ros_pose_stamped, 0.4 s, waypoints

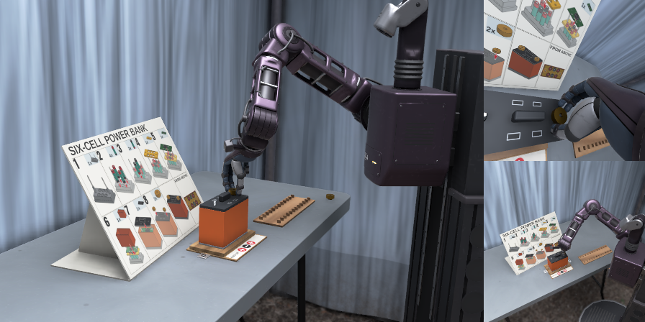R 450 -18 124, -1 0 -100, 40 -92 0, 29, tips 12 19 104, 20 60 106, 5 60 106, -8 33 50, -18 33 46. Base. Camera 561 1273 505, -10 -97 -23, -100 9 3
pose: {position: {x: 0.4504, y: -0.0182, z: 0.1237}, orientation: {x: 0.979, y: 0.202, z: -0.004, w: 0.000}}
gripper: {position: 0.0287}
thumb: {thumb_x: 0.0118, thumb_y: 0.0186, thumb_z: 0.1044}
index: {index_x: 0.0199, index_y: 0.0601, index_z: 0.1055}
middle: {middle_x: 0.0048, middle_y: 0.0596, middle_z: 0.1058}
ring: {ring_x: -0.0078, ring_y: 0.0334, ring_z: 0.0505}
little: {little_x: -0.0182, little_y: 0.0332, little_z: 0.0455}
base: {forward: 0.0000, left: 0.0000, turn_left: 0.000}

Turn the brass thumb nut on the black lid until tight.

pose: {position: {x: 0.4495, y: -0.0178, z: 0.1238}, orientation: {x: 0.791, y: 0.612, z: -0.002, w: -0.001}}
gripper: {position: 0.0289}
thumb: {thumb_x: 0.0119, thumb_y: 0.0179, thumb_z: 0.1044}
index: {index_x: 0.0200, index_y: 0.0608, index_z: 0.1055}
middle: {middle_x: 0.0047, middle_y: 0.0594, middle_z: 0.1058}
ring: {ring_x: -0.0080, ring_y: 0.0336, ring_z: 0.0549}
little: {little_x: -0.0177, little_y: 0.0327, little_z: 0.0490}
base: {forward: 0.0000, left: -0.0001, turn_left: 0.000}
